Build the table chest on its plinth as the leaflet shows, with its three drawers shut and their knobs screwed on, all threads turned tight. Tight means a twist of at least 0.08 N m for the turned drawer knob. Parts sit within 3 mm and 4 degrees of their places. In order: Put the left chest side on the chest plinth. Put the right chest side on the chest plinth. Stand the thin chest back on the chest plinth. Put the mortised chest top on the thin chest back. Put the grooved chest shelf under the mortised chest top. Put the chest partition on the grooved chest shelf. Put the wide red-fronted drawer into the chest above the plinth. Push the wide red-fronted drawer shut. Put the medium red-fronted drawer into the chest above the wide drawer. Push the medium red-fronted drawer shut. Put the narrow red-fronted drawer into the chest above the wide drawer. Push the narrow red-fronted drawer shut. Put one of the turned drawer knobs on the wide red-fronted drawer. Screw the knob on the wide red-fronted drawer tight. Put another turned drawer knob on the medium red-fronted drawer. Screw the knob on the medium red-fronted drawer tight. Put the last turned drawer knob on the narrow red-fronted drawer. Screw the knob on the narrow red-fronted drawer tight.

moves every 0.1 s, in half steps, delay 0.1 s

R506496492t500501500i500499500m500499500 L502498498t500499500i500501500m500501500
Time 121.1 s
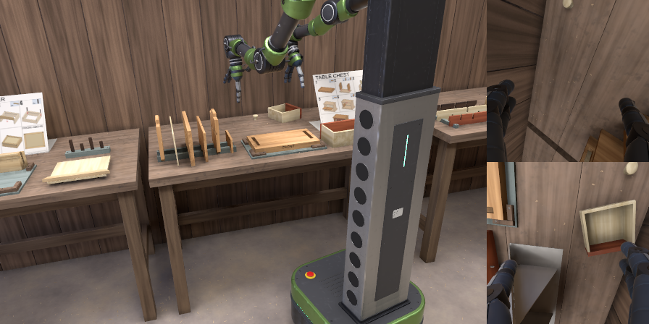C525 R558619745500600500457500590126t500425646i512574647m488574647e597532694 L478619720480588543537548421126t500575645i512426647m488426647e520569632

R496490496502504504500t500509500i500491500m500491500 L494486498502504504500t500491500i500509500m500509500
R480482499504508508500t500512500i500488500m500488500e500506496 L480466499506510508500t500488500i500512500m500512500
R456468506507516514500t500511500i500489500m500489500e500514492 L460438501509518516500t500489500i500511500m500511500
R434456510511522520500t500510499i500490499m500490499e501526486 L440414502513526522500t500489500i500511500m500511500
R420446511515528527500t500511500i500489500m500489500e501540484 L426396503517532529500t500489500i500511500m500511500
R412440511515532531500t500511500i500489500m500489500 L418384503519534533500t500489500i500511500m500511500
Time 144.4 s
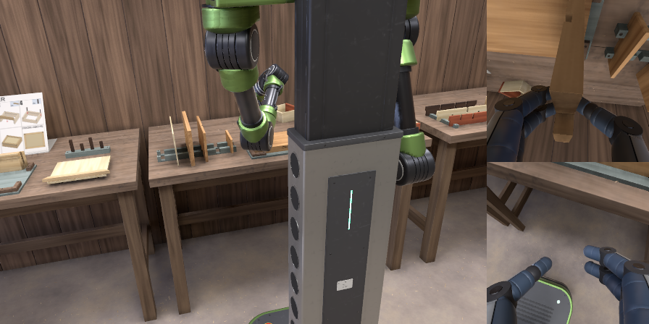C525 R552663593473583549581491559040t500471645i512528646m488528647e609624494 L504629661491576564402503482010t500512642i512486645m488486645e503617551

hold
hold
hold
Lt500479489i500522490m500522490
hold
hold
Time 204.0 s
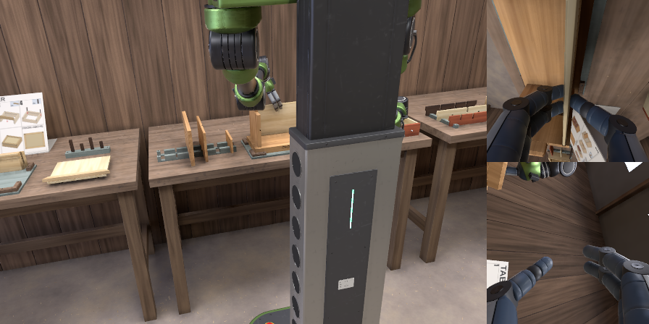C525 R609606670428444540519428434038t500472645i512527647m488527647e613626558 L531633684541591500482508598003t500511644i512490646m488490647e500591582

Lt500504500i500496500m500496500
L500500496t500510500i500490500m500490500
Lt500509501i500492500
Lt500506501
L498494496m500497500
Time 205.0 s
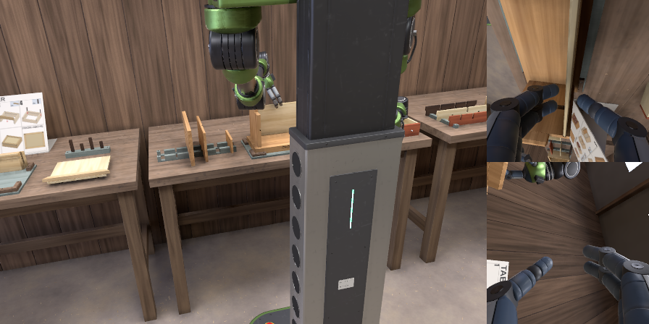C525 R609606670428444540519428434038t500472645i512527647m488527647e613626558 L529624685541591501479509597025t500521645i512480646m488479647e500590583

L394428494494462506500t500506500
L378452492492454506500
L370468489492450506500
L370484485492450506500
L373494481492450508500
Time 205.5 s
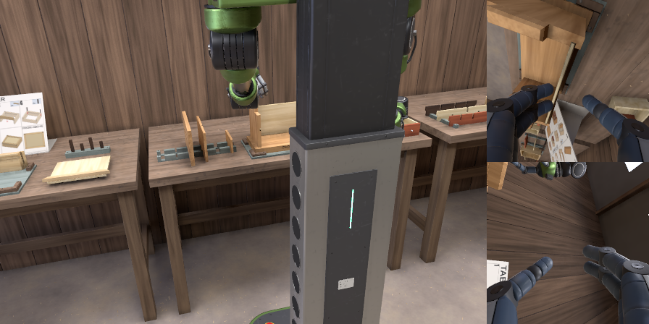C525 R609606670428444540519428434038t500472645i512527647m488527647e613626558 L507614684537593507452512587036t500527645i512474646m488474647e493590583

L375502478494450508500
L377508474494450508500
L379510470496448508500
L381514466496448508500
L383512464496448508500
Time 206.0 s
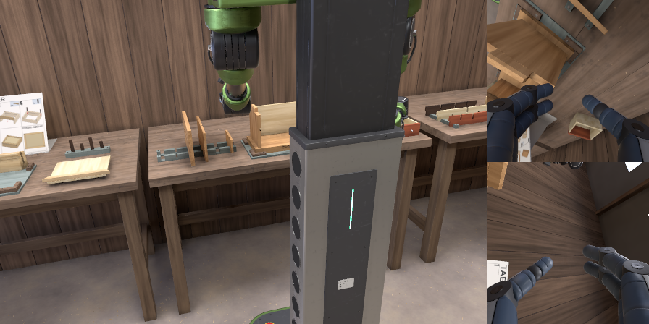C525 R609606670428444540519428434038t500472645i512527647m488527647e613626558 L484616680529595515426512566036t500527645i512474646m488474647e486594580

L385512460496450508500
L387512458496450508500
L388508456498450508500
L390508454500448508500
L390506452500448508500
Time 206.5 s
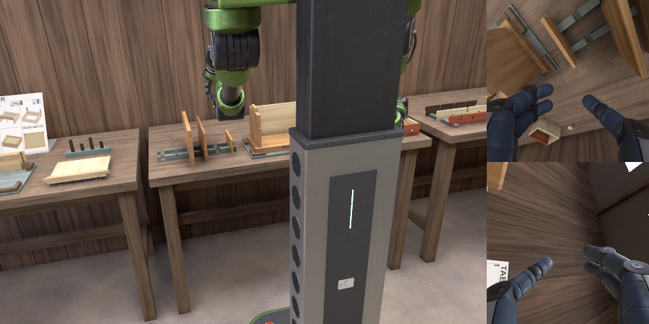C525 R609606670428444540519428434038t500472645i512527647m488527647e613626558 L462618672518596521408509538036t500527645i512474646m488474647e480598576

L392506450500448510500
L394506446500450510500
L396510444500450508500
L400514444502450508500
L406520443500450508500
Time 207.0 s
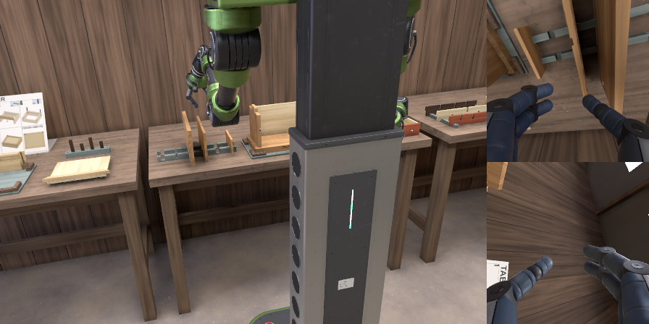C525 R609606670428444540519428434038t500472645i512527647m488527647e613626558 L442620663505597525400504505036t500527645i512474646m488474647e474602572

L416524445500452508500
L430522451500460506500
L447520462500470504500
L467512475500480502500
hold
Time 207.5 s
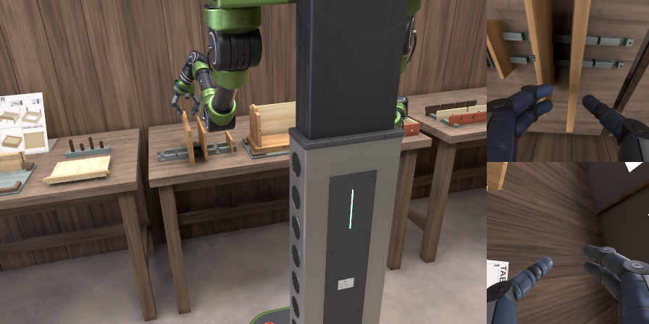C525 R609606670428444540519428434038t500472645i512527647m488527647e613626558 L428624655495597525402501480036t500527645i512474646m488474647e471604568

hold
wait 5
L500500500
hold
hold
hold
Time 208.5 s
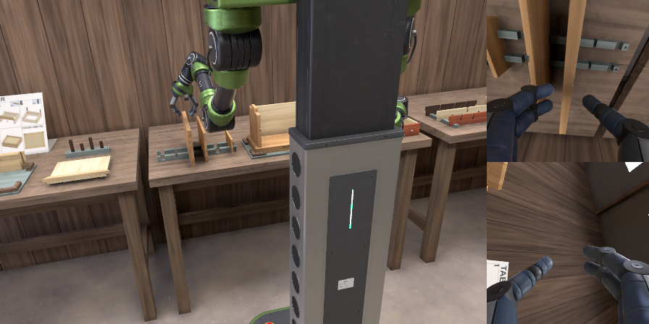C525 R609606670428444540519428434038t500472645i512527647m488527647e613626558 L428625655495597525403500478036t500527645i512474646m488474647e471604568

hold
L500522496t500499500m500501500
L500546496t500491498i500506499m500507499
L500578496t500497500i500503500m500503500
L500594498t500492498i500506499m500506499
L500594498t500483493i500514496m500514495
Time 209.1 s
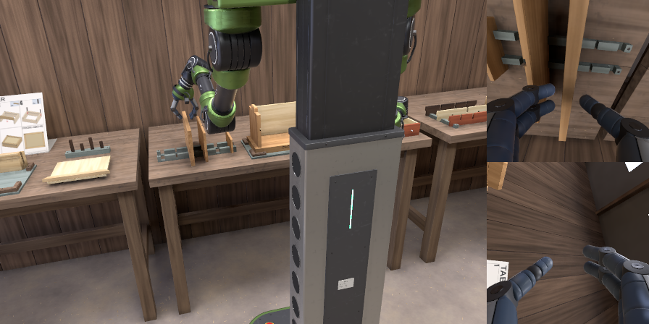C525 R609606670428444540519428434038t500472645i512527647m488527647e613626558 L428632655495597525403500478028t500522645i512477646m488478646e472607566

L500578498t500497501i500504501m500504501
L500552496t500500502i500502501m500502501
L500530496t500502502i500499501m500500501
Lt500485494i500512496m500512496
Lt500473486i500521491m500521491
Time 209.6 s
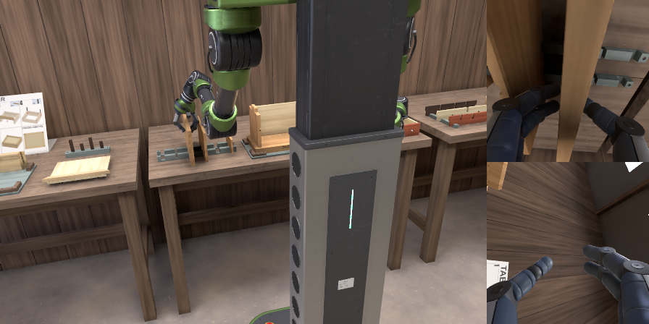C525 R609606670428444540519428434038t500472645i512527647m488527647e613626558 L428644655495597525403500478017t500517644i512483646m488483646e473609563

Lt500473485i500522491m500522490
Li500521491m500522490
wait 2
R482496505500494498500 L498476498m500522490
R461496515498488496500 L500452498
R433492530496478494500 L500414502502500502500
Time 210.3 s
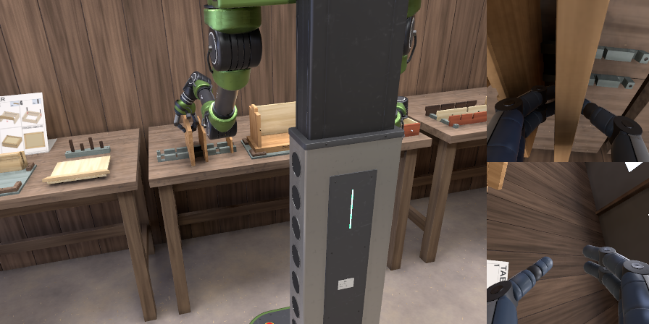C525 R608606670427444539520428434038t500472645i512527647m488527647e614625560 L428644655495597525402501478010t500512643i512486645m488486645e473609564

R413490539494470492500 L502388512504502502500
R396488544492464490500 L509374534508504506500
R388488550492462488500 L516372561512508508500
R382490552492462488500 L523378583514516510500
R382488552492462488500 L527384597514522510500
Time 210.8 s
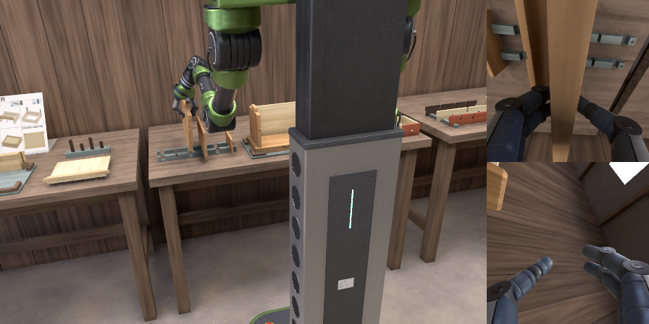C525 R591605678417450526528424442038t500472645i512527647m488527647e613619573 L429624661493595529402498480010t500512643i512485645m488485645e472601572

R384490550490462488500 L532392605512532508500
R392488544492464488500 L540400608510538504500
R411490537492470490500 L552412604508544496500t500476487i500522490m500523489
R431490526494478492500 L567422596506546488500
R457492514496486494500 L581434583507546478500
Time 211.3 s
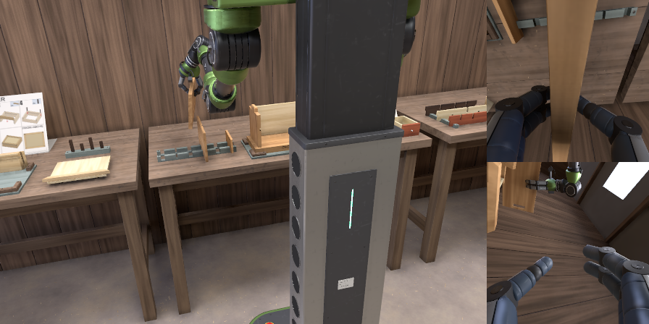C525 R570604687410456508535419453038t500472645i512527647m488527647e610608590 L436605681497593536400496502010t500512643i512486645m488486645e473586584

L592440567507542470500
L600444552509536462500
L607446538509532458500
L611448526508528454500
L613448516508526452500
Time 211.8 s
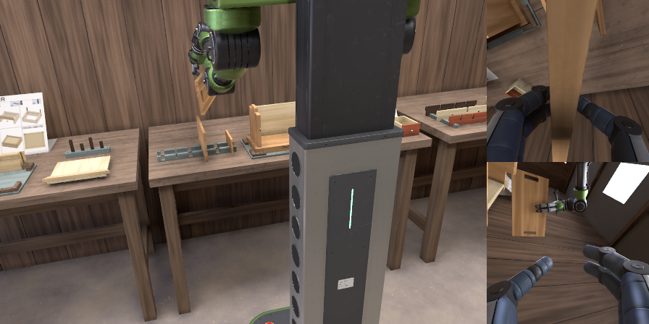C525 R566603689409458504536418456038t500472645i512527647m488527647e609606593 L455595694525589538405516527010t500512643i512486645m488486645e473575590

L616448508506526450500
L618450502506524450500
L618452496504524448500
L620456492502524448500
L622464488502524448500
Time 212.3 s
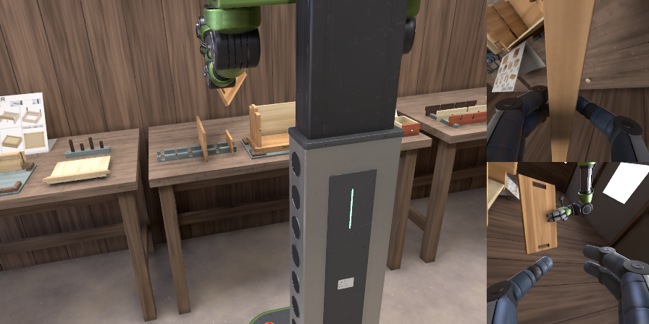C525 R566603689409458504536418456038t500472645i512527647m488527647e609606593 L478585696557575534420542543010t500512643i512486645m488486645e475571591

L625474486500522448500
L625486484498520448500
L627498485494520448500t500477488
L629508483492518448500
L627516483490514446500
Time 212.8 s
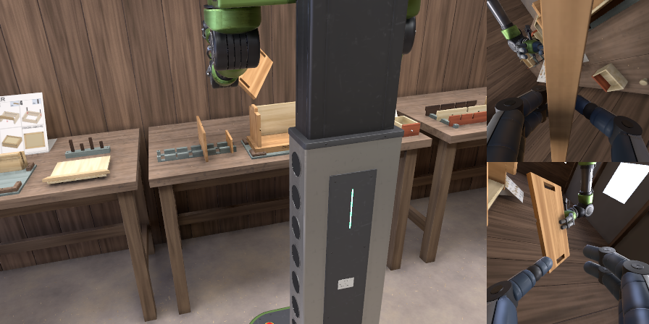C525 R566603689409458504536418456038t500472645i512527647m488527647e609606593 L502581694582552523444565552010t500512643i512486645m488486645e478572592

L623524480488510448500
L615528480486508449500
L597528481488506458500
L575522485489504468500
L544514488493502480500
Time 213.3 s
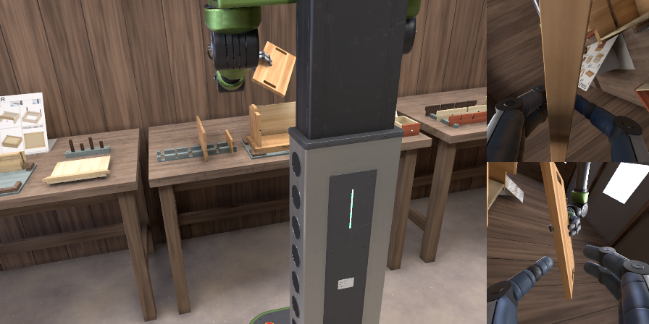C525 R566603689409458504536418456038t500472645i512527647m488527647e609606593 L525586691596525514471583549010t500512643i512486645m488486645e484577590

hold
L508502492498500494500
hold
hold
L498496496
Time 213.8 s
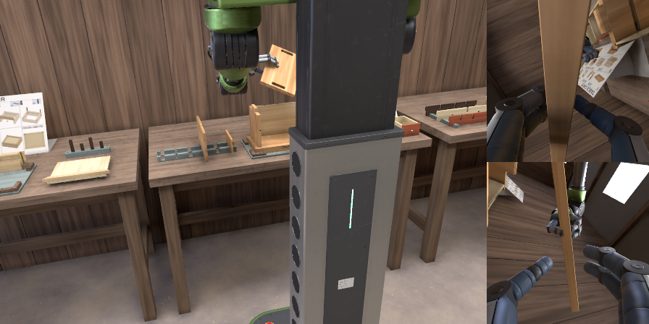C525 R566603689409458504536418456038t500472645i512527647m488527647e609606593 L529587690597519513477586546010t500512643i512486645m488486645e485578590

hold
hold
L496494496
R498496496 L496494494
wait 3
R480490495502502500500
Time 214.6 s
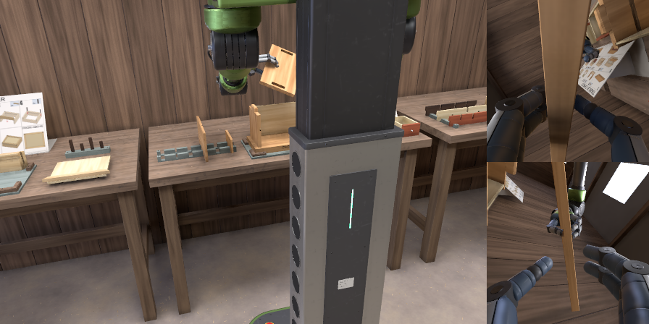C525 R566603689409458504536418456038t500472645i512527647m488527647e609606593 L529587690597519513477585546010t500512643i512486645m488486645e485578590

R462482495502504500500t500504500i500496500m500495500 L498496496500500498500
R440472496t500505500i500495500
R426464495t500502500i500499500m500499500
R420462499t500508498i500494498m500494498
R418462499t500501500i500499500m500499500 Lt500478489i500522489m500524488
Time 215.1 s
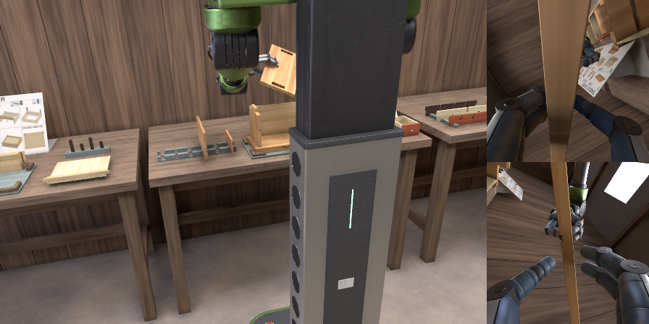C525 R556599689409458505535418455031t500476645i512524646m488523647e605608591 L529587690597519513477586546010t500512643i512486645m488486645e485578590

R420462501t500509497i500493498m500492498
R422462501t500514495i500488497m500488497
R430464499t500498501i500501501m500501501
R444472498t500498503i500500502m500500502
R460478497t500499502i500500501m500499501
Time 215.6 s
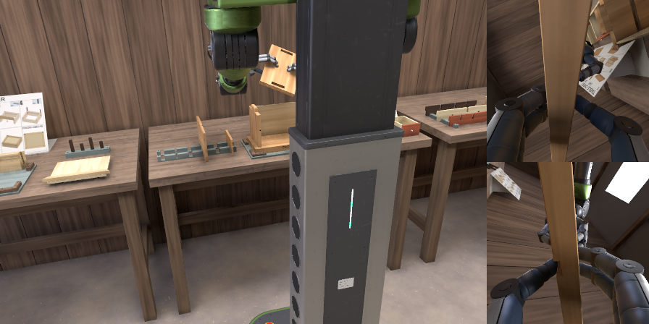C525 R542593690409458505535418455020t500482644i512518646m488518646e599608592 L529587690597519513477586546010t500512643i512486645m488486645e485578590

R478488497t500515494i500488496m500487496
Rt500528485i500478490m500477490
R496496498t500497501i500501501m500501500
Rt500507498i500495499m500493498
Rt500518492i500486495m500484494 L500498496500500500500t500483492i500517492m500518491
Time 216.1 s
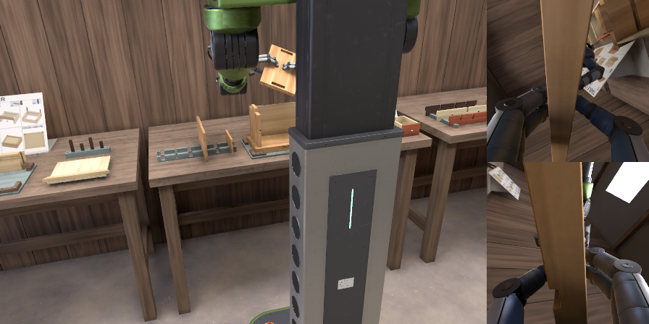C525 R540591690409458505535418455013t500485644i512515646m488515646e598608592 L529587690597519513477586546010t500513643i512486645m488486645e485578590

Rt500528485i500478490m500477490 L500498494t500494498i500506498m500506498
Rt500526485 L498498494t500501500i500499500m500499500
R498496496m500477489 Lt500502500i500498500m500498500
Lt500503500i500497500m500497500
Rt500525486 Lt500503500i500496500m500496500
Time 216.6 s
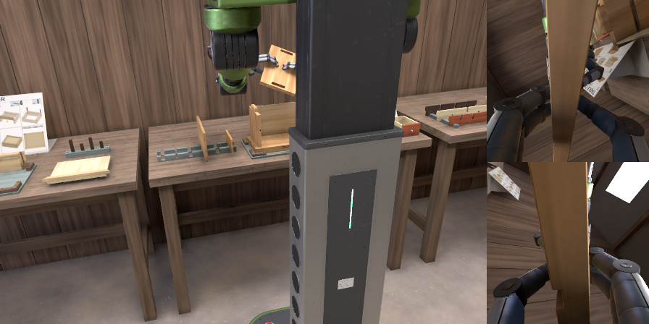C525 R540591690409458505535418455010t500487643i512514645m488514645e598608592 L529587690597519513477586546015t500516643i512484645m488484646e484578590

Lt500509501i500492501m500491501
Lt500512502i500492501
Lt500509502m500494501
Lt500504501i500496500
Li500498500m500498500
